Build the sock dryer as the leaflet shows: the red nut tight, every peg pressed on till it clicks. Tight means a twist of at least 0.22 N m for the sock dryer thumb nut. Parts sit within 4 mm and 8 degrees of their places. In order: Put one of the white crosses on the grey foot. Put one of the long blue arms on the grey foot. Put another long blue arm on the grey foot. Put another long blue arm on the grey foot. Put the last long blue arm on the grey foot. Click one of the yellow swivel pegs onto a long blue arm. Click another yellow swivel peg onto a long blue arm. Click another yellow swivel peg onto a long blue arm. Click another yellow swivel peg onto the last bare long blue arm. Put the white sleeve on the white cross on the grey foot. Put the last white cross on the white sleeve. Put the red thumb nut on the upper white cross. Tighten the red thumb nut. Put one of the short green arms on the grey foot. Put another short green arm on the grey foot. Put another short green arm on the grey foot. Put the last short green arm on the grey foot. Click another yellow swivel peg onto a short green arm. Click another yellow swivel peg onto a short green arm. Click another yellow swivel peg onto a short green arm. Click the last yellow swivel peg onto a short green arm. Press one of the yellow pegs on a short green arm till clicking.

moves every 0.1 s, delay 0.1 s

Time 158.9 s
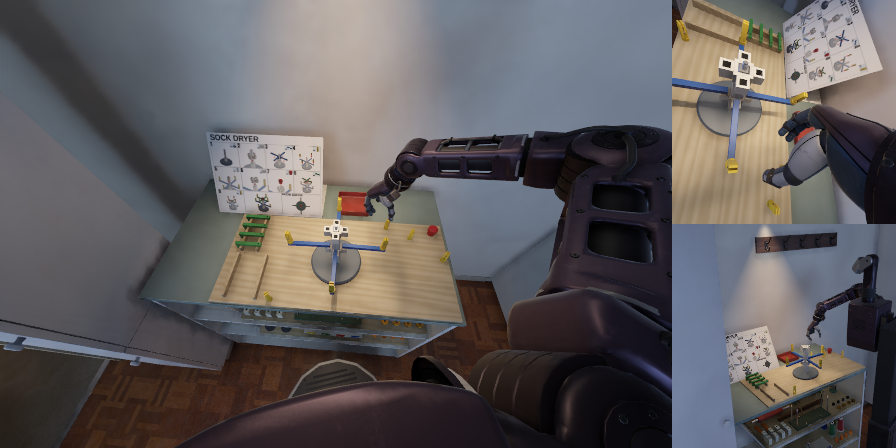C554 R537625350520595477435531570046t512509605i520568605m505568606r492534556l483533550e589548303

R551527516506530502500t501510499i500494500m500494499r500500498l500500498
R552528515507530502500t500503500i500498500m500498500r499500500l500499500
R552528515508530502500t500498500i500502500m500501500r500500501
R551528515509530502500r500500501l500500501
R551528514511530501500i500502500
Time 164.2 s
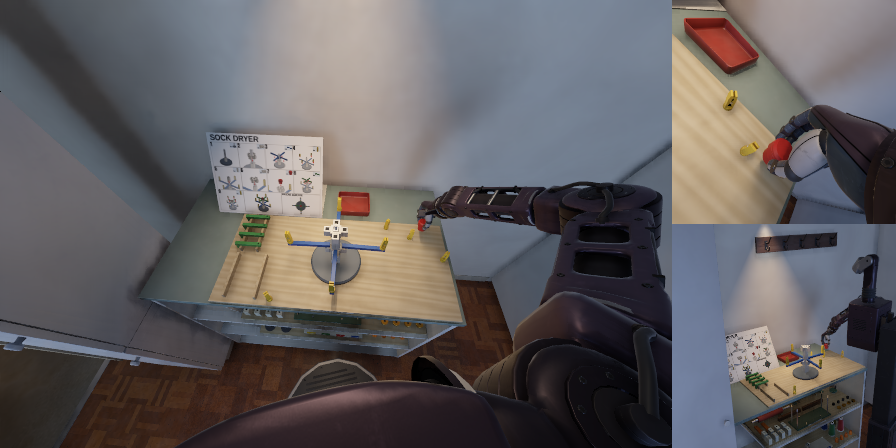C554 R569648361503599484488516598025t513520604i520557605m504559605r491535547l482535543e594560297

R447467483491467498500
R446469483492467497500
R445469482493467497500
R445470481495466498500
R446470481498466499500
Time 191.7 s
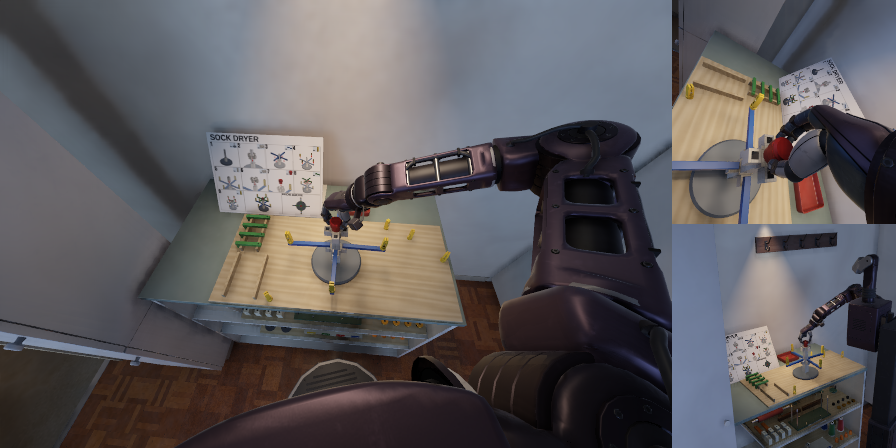C554 R501618338500600499429501570025t513521604i520558605m505559605r492534551l482534546e579552310

R499500500501553500500r500500498l500500498e470504516
R499500500500552500500e458488521
R499500500500553499500
R499500500500553499500r500501499l500501499e431452517
R500500500500553499500e426446510
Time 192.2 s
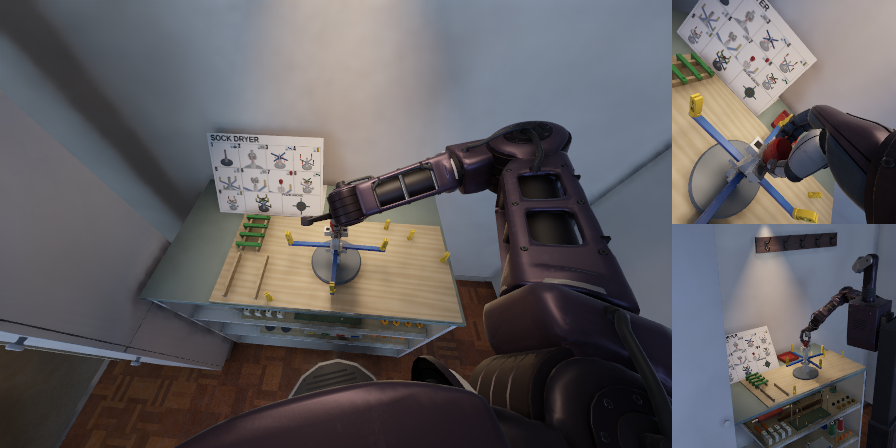C554 R501619338499600499519501598025t512521604i520558605m505559605r492534548l482534544e558545319

R501499500500553499500e431454501
R501499499500553499500e442474497
R501500499500553499500t501518495r500501499e451485495
R501500499500531499500t500509498i499496499m500495499e465486494
R501499499500492500500t500501500i500501500m500500501r500499500e488483494
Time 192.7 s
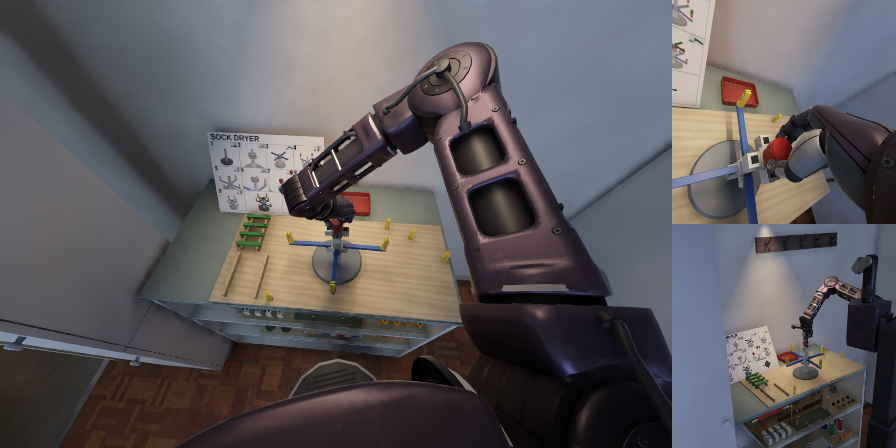C554 R501618339500600500584500554025t512521604i520558605m505559605r492535548l482535543e531530318

R501499498500461500500t500498500i500502500m500502500r500499501
R501500498499449500500t500497500i500504500m500504500e533497501
R501500499500448500500t499494500i500507500m500507499r500500502l500500501
R500500499500447501500t499494500r500500503l501498502e556513502
R498499498500446501500t500496500l500499504e566522499
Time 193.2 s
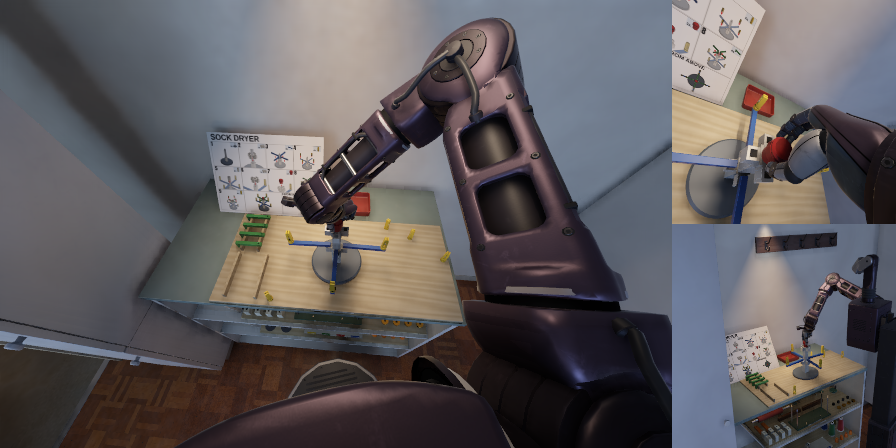C554 R502618339500600500533500594036t513515604i520564605m505564605r492534549l482534544e545528317

R499500498500447500500r500501504l500499503e572534495
R499499499501448501500m501500500r500500503e568536488
R499499499501447501500r500500503l500500501e563534483
R500499499501447501500l500500501e545522483
R500500499500447501500r500500502l500500501e524502488
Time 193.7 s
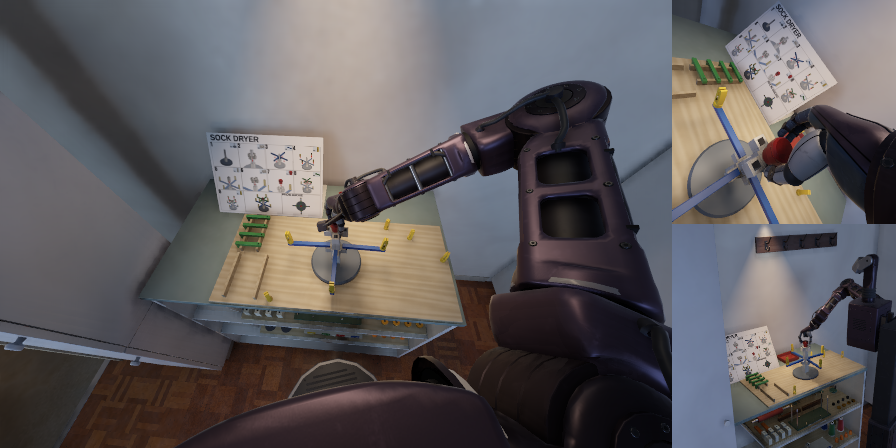C554 R501618338501600499447501585041t513512604i520566605m506566605r492534554l482533547e574542312

R498499500500454501500l500500501
R497498501501468502500l501500502
R498498500501480501500
R500499499500484500500e485479502
R500499500500485500500
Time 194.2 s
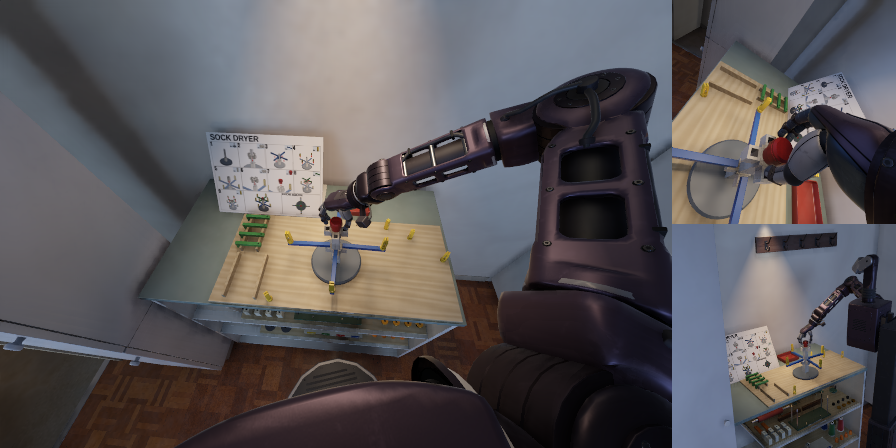C554 R501618338500600500407501537041t513512604i520566605m506566605r492534555l482533550e571532312

R499499500500485501500
R499500499500483500500
R500500499500475500500
R499500499500464500500
R499500498500456500500t500505500i500495500m500490500e495533505
